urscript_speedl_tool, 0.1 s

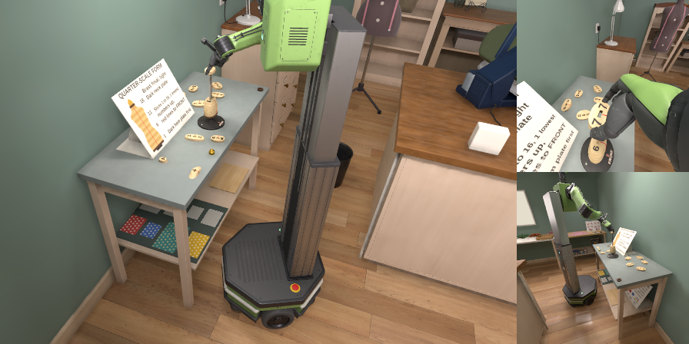R -168 744 1615, -46 87 18, 31 -4 95, 40, tips 15 9 124, 15 82 125, 6 45 63, -11 43 56. Base. Camera 1811, 4 64 77, 100 -6 0

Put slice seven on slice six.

speedl(in_tool([-0.008, 0.004, 0.008, 0.05, -0.03, 0.03]), a=5)
rq_move(190)
set_thumb([0.000, 0.000, 0.000])
set_index([0.000, 0.000, 0.000])
set_middle([0.000, 0.000, 0.000])
set_ring([0.000, 0.000, 0.000])
set_base([0.000, 0.000, 0.00])
